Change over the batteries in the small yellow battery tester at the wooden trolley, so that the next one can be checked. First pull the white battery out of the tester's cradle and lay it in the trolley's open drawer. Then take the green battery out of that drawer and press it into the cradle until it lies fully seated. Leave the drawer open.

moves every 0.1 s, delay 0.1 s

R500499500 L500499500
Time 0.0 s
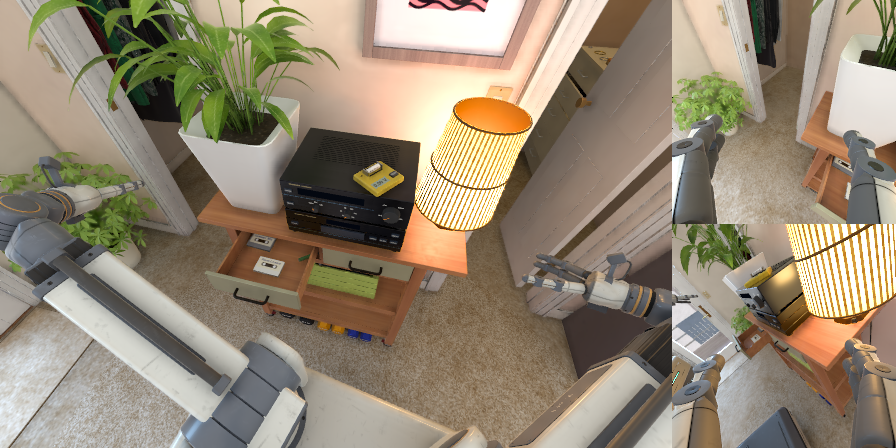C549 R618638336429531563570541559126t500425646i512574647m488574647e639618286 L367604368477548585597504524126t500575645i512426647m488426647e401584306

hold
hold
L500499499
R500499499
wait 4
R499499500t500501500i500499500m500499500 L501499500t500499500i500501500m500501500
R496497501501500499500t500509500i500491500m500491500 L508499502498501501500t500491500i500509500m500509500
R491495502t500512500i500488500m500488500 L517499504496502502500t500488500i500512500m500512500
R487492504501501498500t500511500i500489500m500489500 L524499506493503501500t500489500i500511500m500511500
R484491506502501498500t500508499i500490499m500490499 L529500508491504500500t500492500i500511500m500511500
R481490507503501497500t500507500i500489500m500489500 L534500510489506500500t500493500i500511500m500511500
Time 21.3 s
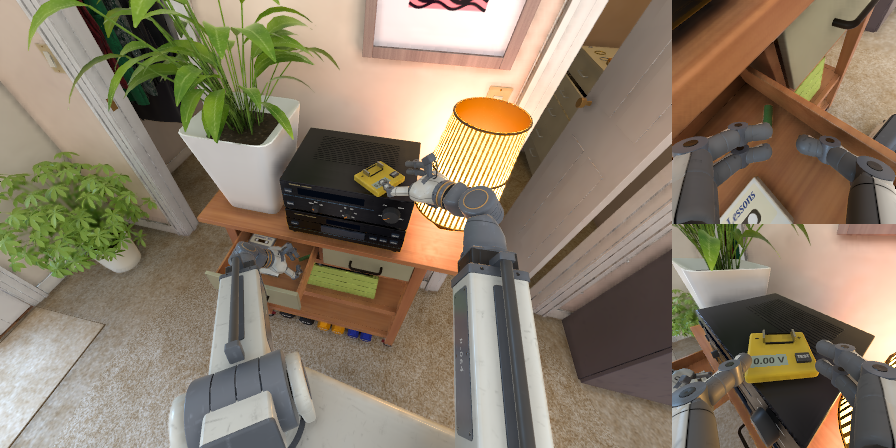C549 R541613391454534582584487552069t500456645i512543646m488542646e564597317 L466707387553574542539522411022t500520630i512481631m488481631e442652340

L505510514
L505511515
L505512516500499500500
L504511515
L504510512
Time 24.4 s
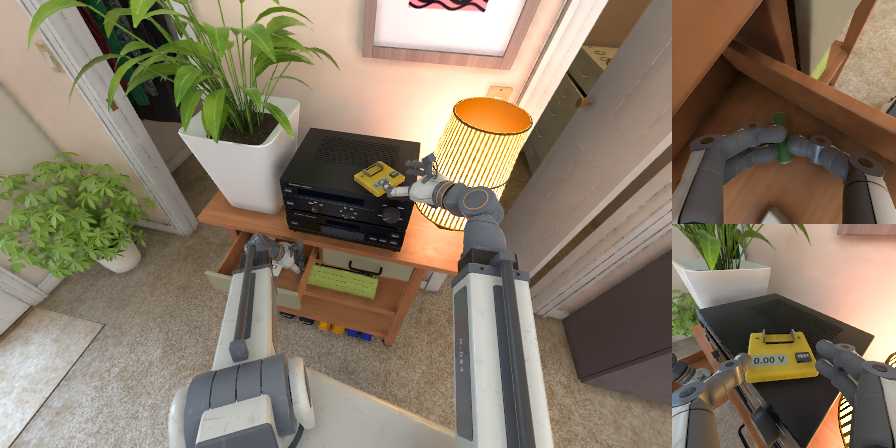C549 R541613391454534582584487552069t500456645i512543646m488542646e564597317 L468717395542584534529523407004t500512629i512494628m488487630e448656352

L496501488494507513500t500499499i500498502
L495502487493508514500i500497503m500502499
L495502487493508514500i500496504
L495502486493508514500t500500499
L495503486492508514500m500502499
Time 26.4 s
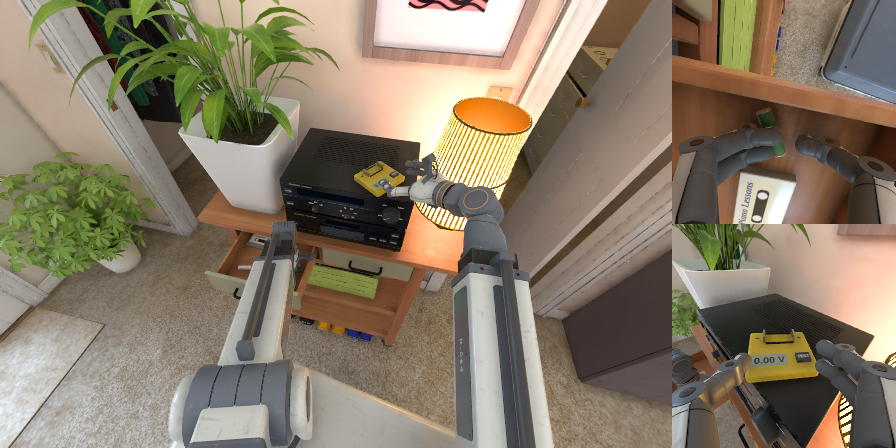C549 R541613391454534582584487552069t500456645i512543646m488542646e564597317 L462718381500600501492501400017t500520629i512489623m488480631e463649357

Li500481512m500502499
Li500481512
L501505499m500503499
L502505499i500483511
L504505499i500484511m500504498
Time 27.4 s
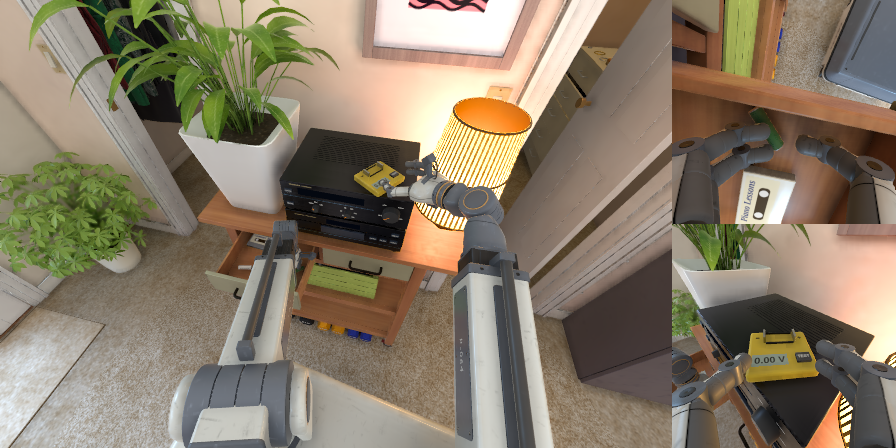C549 R541613391454534582584487552069t500456645i512543646m488542646e564597317 L463716381500600502492502400022t500520629i512479630m488483630e464647357

Li500488510m500498501
L501508499
hold
hold
L500501499t500502500i500485509m500497500
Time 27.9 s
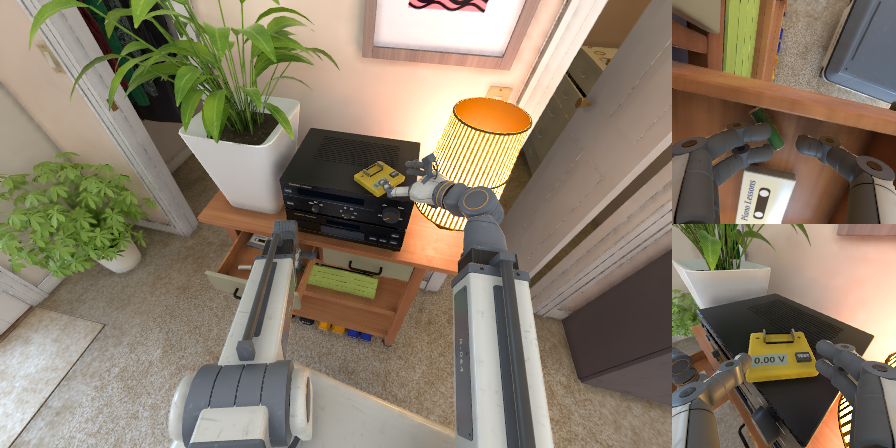C549 R541613391454534582584487552069t500456645i512543646m488542646e564597317 L463716381501600502492502400022t500520629i512480631m488482630e464647357

L500495500
L500495501499498501500i500486507
L501498502501495501500
L501500503502493501500i500495501
L501500504503492500500i500499499
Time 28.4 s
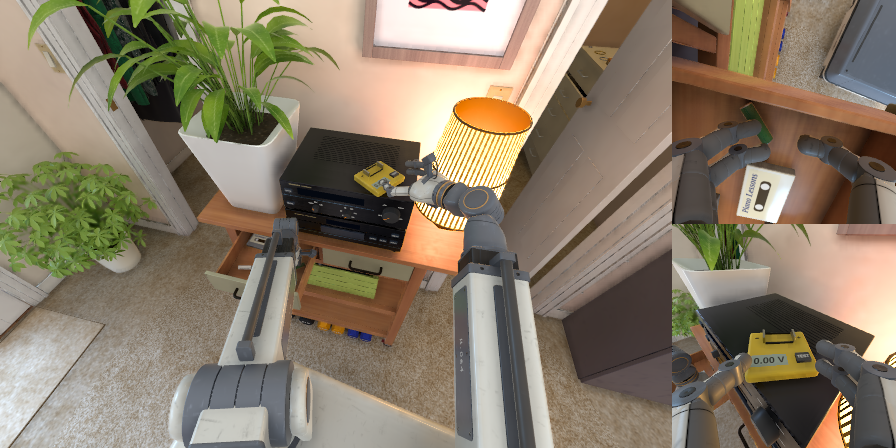C549 R541613391454534582584487552069t500456645i512543646m488542646e564597317 L463714381500600503496503400030t500522629i512469638m488479630e465645356

L501499504503492500500i500502498
L501499504504492500500i500505497
L501498504504491501500i500509495
L501498503504491500500i500509495
L501498503504493500500
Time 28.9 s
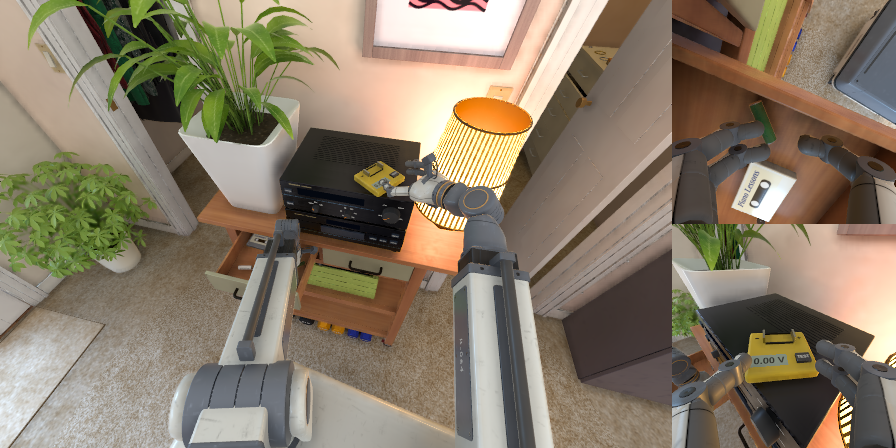C549 R541613391454534582584487553069t500456645i512543646m488542646e564597317 L464714384498600509512509401028t500522629i512474634m488479630e466645355

L501498502503494500500
hold
hold
L500499500
hold
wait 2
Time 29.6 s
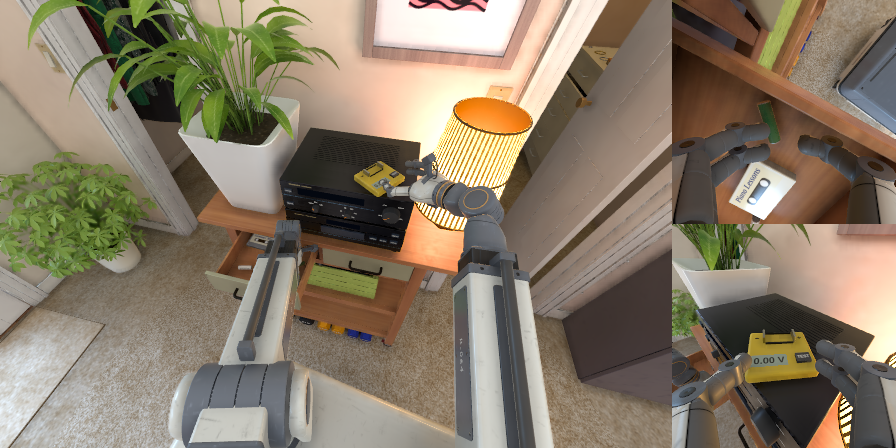C549 R541613391454534582584487552069t500456645i512543646m488542646e564597317 L464714385498599512518512402026t500522629i512479631m488479630e467645354

L500500501501499497500t500501500i500499499m500499500
L500500502502498494500
L500500504503498492500i500499500
L500500504503498492500
L500501505503498491500
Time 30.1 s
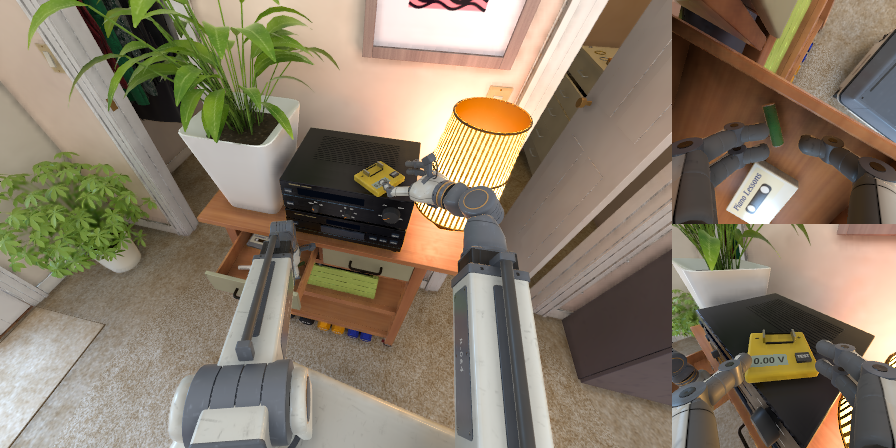C549 R541613391454534582584487553069t500456645i512543646m488542646e564597317 L464714386506599515522513403027t500523629i512478630m488479630e464646354

L500501505503498491500
L500500504503498491500
L500500503502498492500
L500503503501498495500
L500506503501499497500
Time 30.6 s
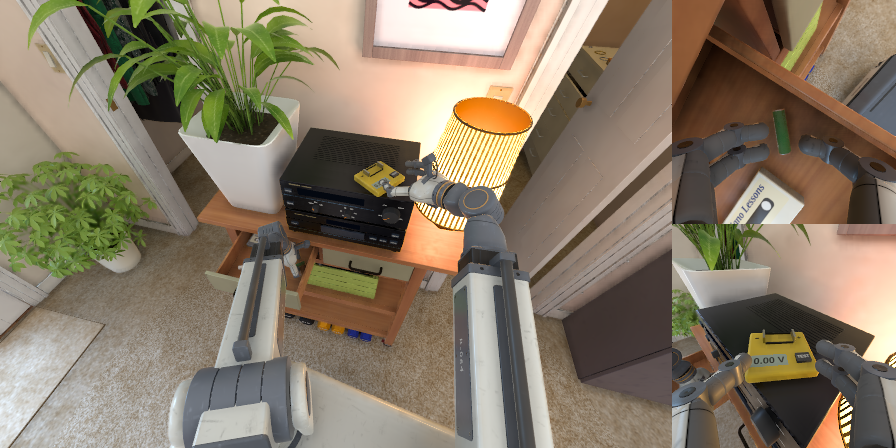C549 R541613391454534582584487553069t500456645i512543646m488542646e564597317 L465715389520596520527514405028t500523629i512478631m488478630e457648354

L501508502
L501508501
L501505501
hold
Lt500496501i500504500m500504500
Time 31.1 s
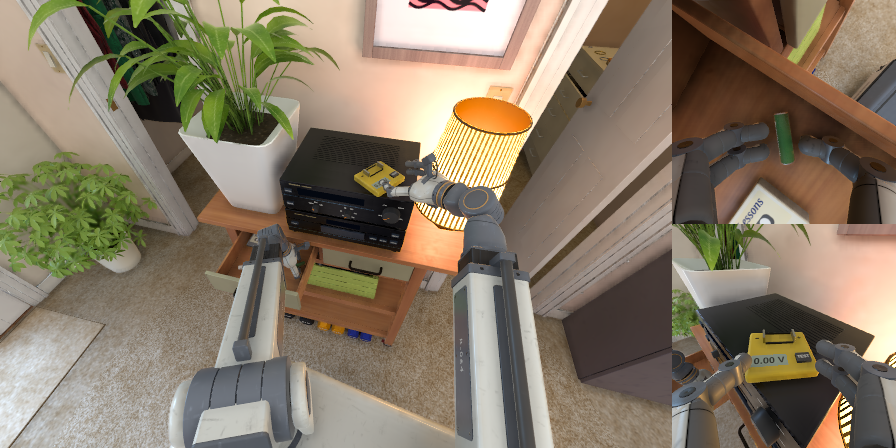C549 R541613391454534582584487552069t500456645i512543646m488542646e564597317 L465718390522595520528514405027t500523629i512478631m488478630e456651355

Lt500495501i500505500m500505500
Li500505500m500505500
Lt500497501i500505500m500505500
Li500505500m500505500
Lt500498500i500505500m500505500
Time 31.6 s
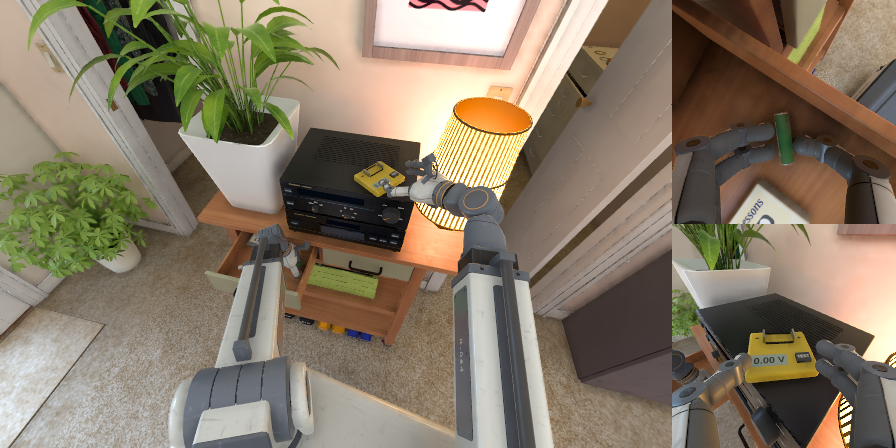C549 R541613391454534582584487552069t500456645i512543646m488542646e564597317 L465718390522595520528514405016t500517629i512484631m488484630e456651355

Lt500497500i500505500m500505500
Lt500497500i500505500m500505500
Lt500501500i500503500m500505500
Lt500500499i500501499m500501500
Lt500498499i500502498m500501499
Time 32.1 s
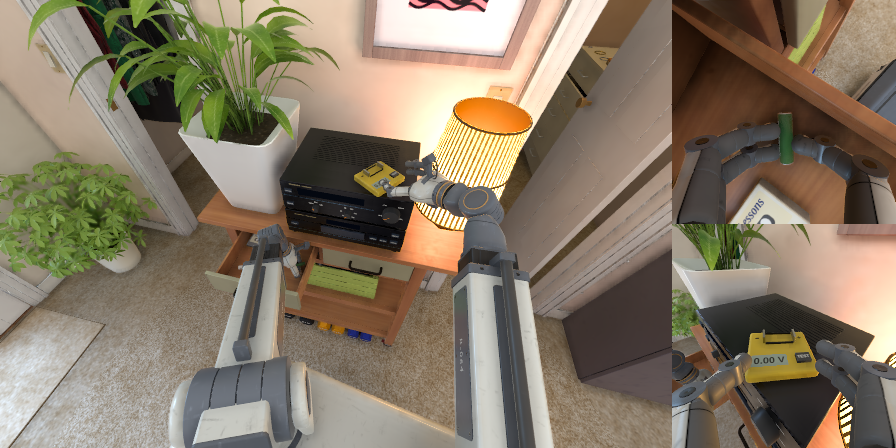C549 R541613391454534582584487552069t500456645i512543646m488542646e564597317 L465718390522595520528514405010t500516629i512488631m488490631e456651355

Lt500495497i500503497m500502498
L500500499
Lt500495498i500504498m500504498
hold
hold
hold
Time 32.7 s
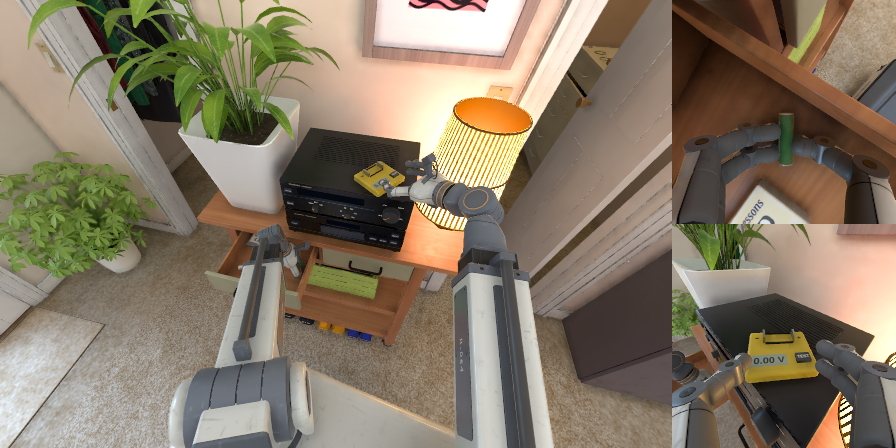C549 R541613391454534582584487552069t500456645i512543646m488542646e564597317 L465719390522595520528514405008t500515628i512489630m488489630e456651355

hold
L500500499
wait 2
L499500496497500503500
L498499493495501506500
L498499489492501509500
L497499487491501510500
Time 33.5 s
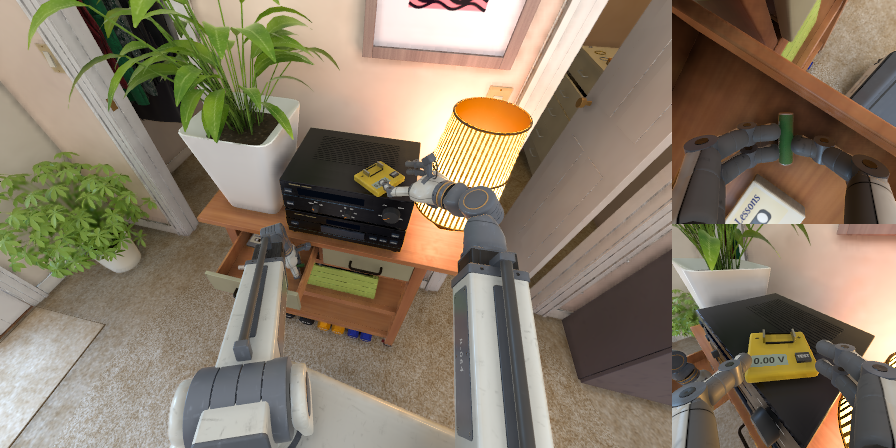C549 R541613391454534582584487552069t500456645i512543646m488542646e564597317 L464719388516597516527511404008t500515628i512489630m488489630e457651356

L496500487491501511500
L496500488491501510500
L498501491493501507500
L499502495496501504500
hold
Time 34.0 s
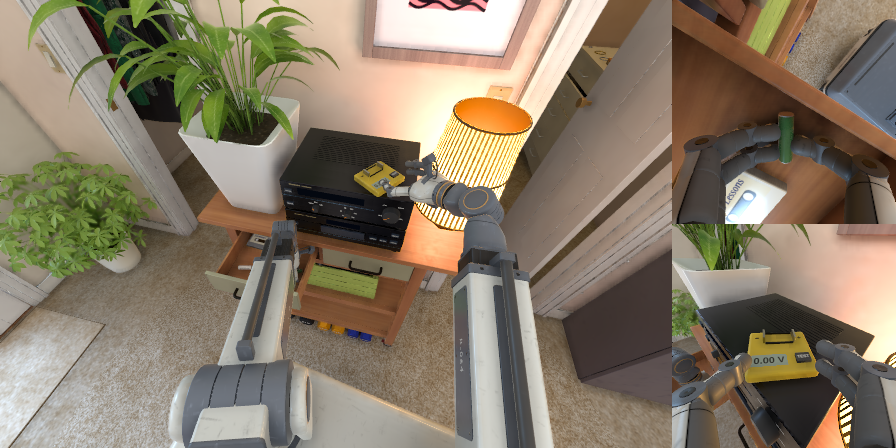C549 R541613391454534582584487552069t500456645i512543646m488542646e564597317 L462719382501600501524501403008t500514628i512489629m488489631e463649358

hold
L500501499
hold
L500500499t500496499i500504500m500506497
L499494498t500495499
L498485496t500495498m500506496
L497474495t500495498m500505497
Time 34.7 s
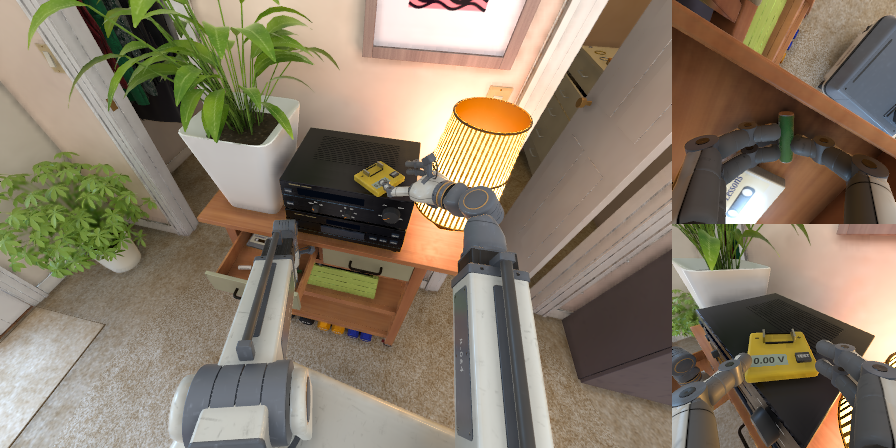C549 R541613391454534582584487553069t500456645i512543646m488542646e564597317 L462718382500600500524500403008t500514629i512489631m488490630e464649358

L496465495t500496498i500503498
L497457496m500504498
L499450497500501500500
L502444498500506500500i500504498
L504440498501511500500m500505497
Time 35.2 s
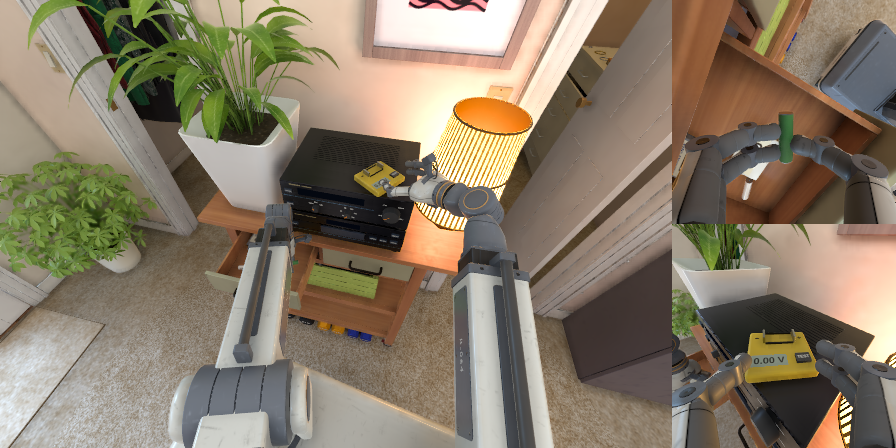C549 R541613391454534582584487552069t500456645i512543646m488542646e564597317 L461697380500600501522500402008t500514629i512489631m488490630e463634355

L505439498502516501500t500495498i500505498
L506440498502519501500t500494497m500506497
L508440498502520501500i500506498
L509440498502521500500
L509442497502522501500
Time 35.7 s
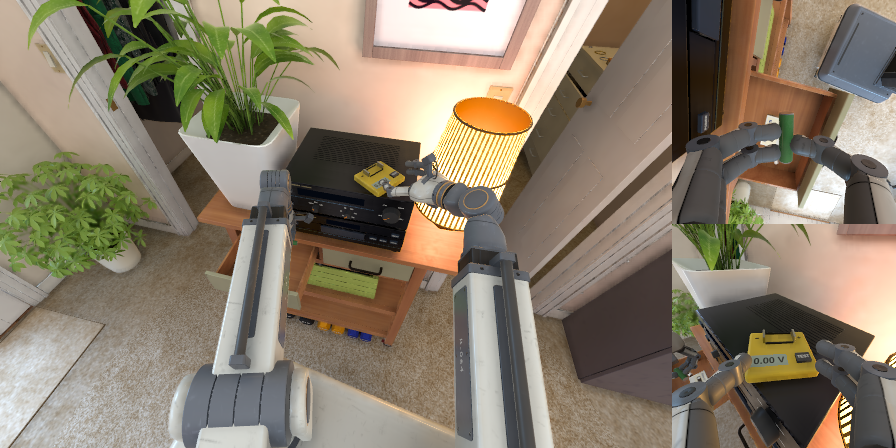C549 R541613391454534582584487552069t500456645i512543646m488542646e564597317 L464666379500600504491504400007t500514629i512489631m488490630e465609352

L510444497503524501500
L512446497504525501500
L514448496505527501500
L516452495506528502500
L518455495507529503500
